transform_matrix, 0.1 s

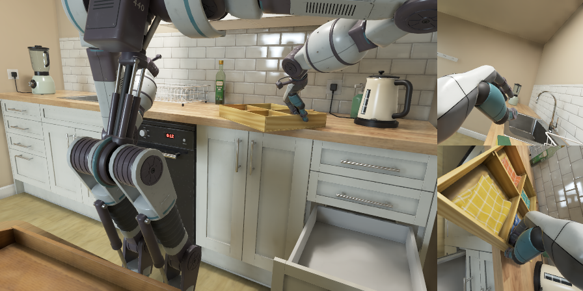R 519 -377 957, 25 -46 -85, 76 64 -13, 2, tips 22 46 153, 29 67 155, 6 70 154. L 574 612 1155, 65 70 -30, 43 -67 -61, 30, tips 22 -33 153, 30 -83 155, 6 -83 155. Base. Camera -654 -606 1128, 86 45 -25, 47 -88 3
right matrix: -0.605 0.757 0.247 0.519 0.614 0.641 -0.461 -0.377 -0.507 -0.127 -0.852 0.957; gripper: 0.002; thumb: 0.022 0.046 0.153; index: 0.029 0.067 0.155; middle: 0.006 0.070 0.154
left matrix: 0.622 0.433 0.653 0.574 -0.268 -0.666 0.696 0.612 0.736 -0.608 -0.298 1.155; gripper: 0.030; thumb: 0.022 -0.033 0.153; index: 0.030 -0.083 0.155; middle: 0.006 -0.083 0.155
base: 0.000 0.000 0.000

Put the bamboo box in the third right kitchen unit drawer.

right matrix: -0.602 0.761 0.243 0.519 0.616 0.636 -0.465 -0.377 -0.509 -0.130 -0.851 0.958; gripper: 0.000; thumb: 0.029 0.076 0.140; index: 0.029 0.051 0.148; middle: 0.006 0.062 0.150
left matrix: 0.629 0.388 0.674 0.572 -0.237 -0.730 0.641 0.583 0.741 -0.563 -0.368 1.140; thumb: 0.021 -0.033 0.153
